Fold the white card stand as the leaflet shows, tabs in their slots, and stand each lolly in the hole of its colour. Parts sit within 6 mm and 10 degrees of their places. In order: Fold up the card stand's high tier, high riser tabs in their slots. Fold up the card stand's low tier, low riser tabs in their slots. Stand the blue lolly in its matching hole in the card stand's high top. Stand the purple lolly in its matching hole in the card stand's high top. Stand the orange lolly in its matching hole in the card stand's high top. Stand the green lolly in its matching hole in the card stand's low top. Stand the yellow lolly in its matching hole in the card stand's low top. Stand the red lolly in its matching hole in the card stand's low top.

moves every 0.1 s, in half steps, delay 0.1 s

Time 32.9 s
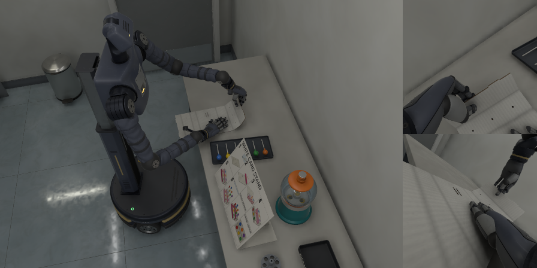C551 R494942596523594526559465573034t556604573i526648592m504658596r482649592l460624584e417884510 L532910624492599488402490481000t516464624i525451625m504450624r488452622l473447609e443872666

Rt499500502i501493508m502493509r501494507l500498502 L496496498501500492500
Rt500500502m502491511r501495506l500498503 L482490496502500484500
Ri501493508m502490512r501494507 L466484494503498474500i496514494
R494528495i501493509m502489513r501494507 L457480491504498466500
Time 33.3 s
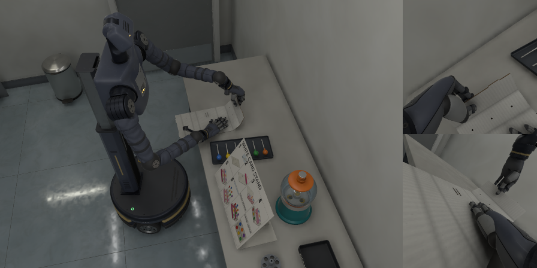C551 R494942596523594527559465573033t556604574i527647593m504658597r482648593l460624584e417884510 L529909623501599489402499481000t515463623i523450625m504450624r488451622l473447609e440873668

Rt501499501i501492509m502488513r501493508l500499501 L453484491504500464500t502478491i498515493
Rt500499501i500491510m502488513r501493508 L456490493504500464500i501517492m500503498
Ri500490510m501488513r501493509l500499501 L460496496504500464500e430516517
Rt499500501i500490510r501492509l500498501 L462500496504500462500e428514513
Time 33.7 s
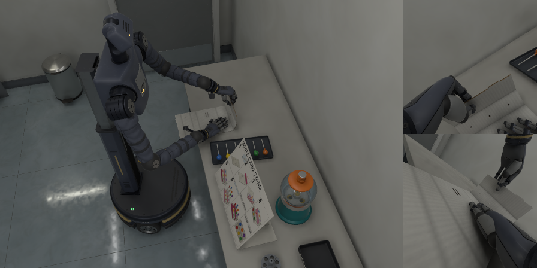C551 R494942596523594527559465572033t556603575i527645594m504656598r482647595l460623585e417884510 L521905621525597491404523482000t514463623i517451625m504450624r488451621l473448609e425878672

Rm501488513r501491510 L462502494504500462500i500515493m500502499r501506497
Rt499501500m501488513 L462506494504502462500
Ri500491510m501488513r501491509l500498502 L462510494504502462500
Rt501500499r501491509l500499502 L462512494502502464500
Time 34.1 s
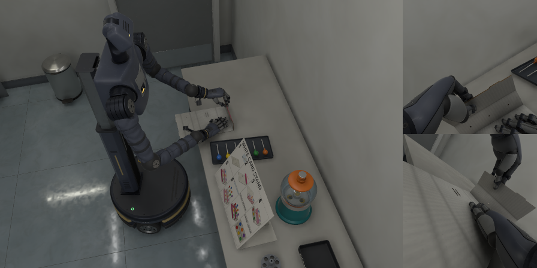C551 R494942596523593527559464572032t556603575i527644595m504655600r482646596l460621586e417884510 L513904619551586494415550484000t515463624i520451625m504450623r487452621l473448609e409881674

Rt500500499i499490510m501487513 L476514497504502466500e442508482
Rm501487513 L496512502503500468500t502475490i499517492m500504499r501505498e468506483
Rt499500500l500501499 L521518506503500474500
Rm501488511 L549530511502500484500
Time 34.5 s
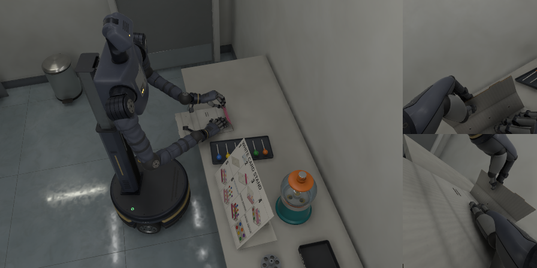C551 R494941596523593527559464572030t556604574i527643597m504654601r482645598l460621588e417884510 L509906619573568496432573488000t515463624i521451625m504450624r487452621l473448609e396883670

Ri500491510l500502498 L565548515501500492500
Rm502487512r501492508 L563568515
L543576509500500504500t501478491i497518492m501505497r502507496
Ri500491509 L516570504499500508500
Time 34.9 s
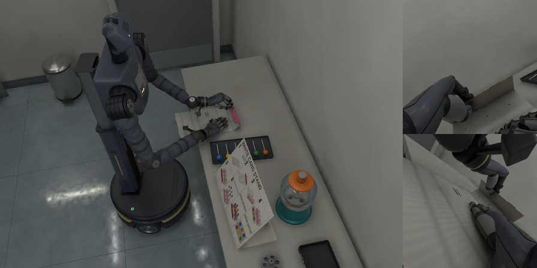C551 R494941596523593527559464572030t555604574i527644597m504654601r482645597l460623585e417884510 L520914621578563496437577489000t515462624i522450626m504450624r487451622l473448609e403884667

Ri500492508 L500552500497500508500
Rm502487513r501492508 L498530500t501476490i498516493r501505497l499500500
Ri500491509
L500510500500498504500
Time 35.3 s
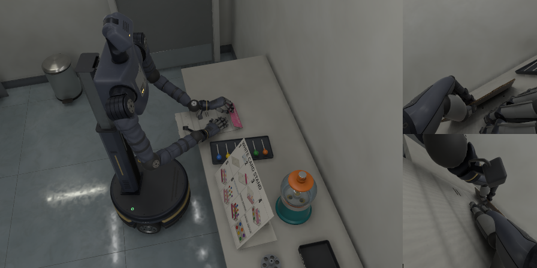C551 R494941596523593527559464572030t555604574i527644597m504654601r482645597l460623585e417884510 L521921621576564495435575488000t515464624i520451625m505450624r488451621l473448609e406885665

Rm501486513 Lt503475490i500517492r501504498
Ri499491509
hold
Rm501486513r501493508 L500510502497498508500t501487496i500509497m500502499r500502499
L500508502494498517500t499500500i499500500m500501500r500501500
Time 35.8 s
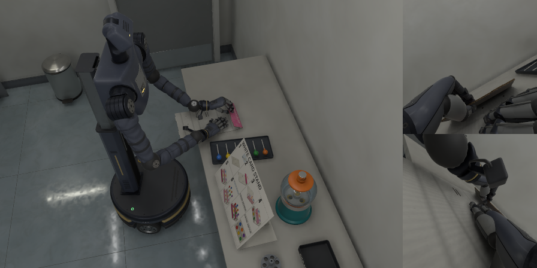C551 R494941596523593527559464572030t555604574i527643597m504654601r482644598l460623585e417884510 L521921621576565496435575488000t514463624i520451625m505450624r488450621l473448609e406885665

Rm501486514 L498508502494498521500t500502500i499499500m500499500r500499500l500498500
Rr501494507 L498508502494498519500t500503500i499498500m500498500r500498500l500497500
Rr501492508 L500506504494496521500t500503499i499497500m500497499r500497500l500495500
Rr501491509 L502506504495496532500t500507499i499487500m500492499r500493499l499492500
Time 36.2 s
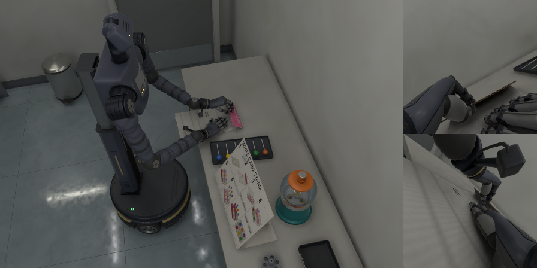C551 R494941596524593527559464572030t555604574i527643597m504654601r482645598l460623585e417884510 L520921621568573494427567485004t514466625i519449626m505447625r488447622l473447609e404885664

Rr501490510 L502506502498496538500t501514499i500479499m500487499r499482499l500485501e532490523
Ri499491508r501492508 L502506500500496540500t501512500i501478497m500485500r500482498l500487501
Rr501493507 L502508500500496540500t501504500i503482496m500486500r501486498l500490500
Rm502485514 L502506500500496540500i502497500m499491501r501496500l500495500
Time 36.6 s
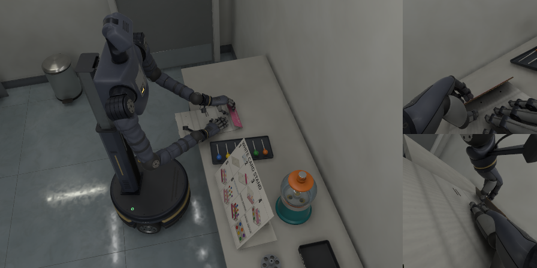C551 R494941596524593527559464572030t555604574i527643597m504654602r482644598l460623585e417884510 L519921621549587494414547481032t515478624i519431625m505432624r487431621l472433610e410884668

Ri499491509r501494506 L502506500500496540500i501504501r500502501
Ri499492508 L502510498500498540500i500507502m499500501r499505501
Rr501494506 L502514498500498540500i500506501m500502500r499506501
Ri499491509 L504516498502498540500i501506500m500504500
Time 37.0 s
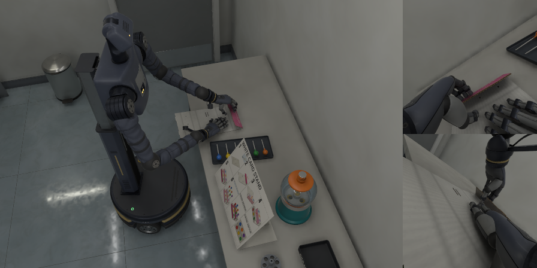C551 R494941596524593527559464572030t555604574i527643597m504654602r482645598l460623585e417884510 L518922621522597495404520479037t515477624i521426625m504423625r488426622l472428610e420881669

Rr501494506 L506516499500500538500m500505500r500506500e551486489
L506520501498500534500i500505500m500506500
L504520500497500524500i500504500m500507500r500500499
L500516500499500512500m500507500
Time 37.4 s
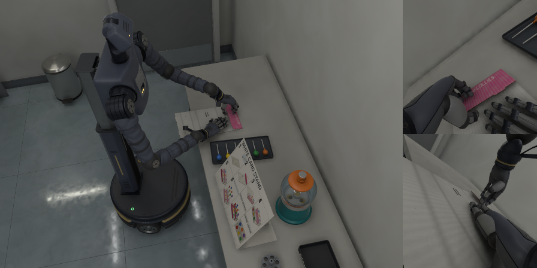C551 R494941597524593527559464572030t555604574i527643597m504654602r482644598l460623585e417884510 L518924621496600495402495479034t515477624i521431625m504425625r487432622l472428610e431879666

Lm500507500r500498500
Rr501494505 L496518500m500508500
Rm502484514 Li500500499
Ri499491510 Lm501506500
